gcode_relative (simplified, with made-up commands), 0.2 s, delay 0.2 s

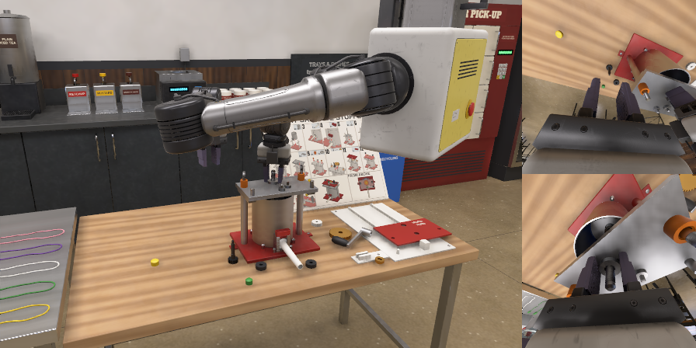R 391 85 219, 0 1 -100, -87 -49 -1, 32. L 501 250 289, -1 0 -100, -34 -94 0, 29. Base. Camera -325 1006 631, 60 -73 -33, -77 -64 1

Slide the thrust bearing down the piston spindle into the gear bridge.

T1 G91 G1 X0.0 Y0.0 Z0.0 A0.0 B0.0 C0.0 S47.1
T2 G91 G1 X0.0 Y0.0 Z0.0 A0.0 B0.0 C0.0 S28.6
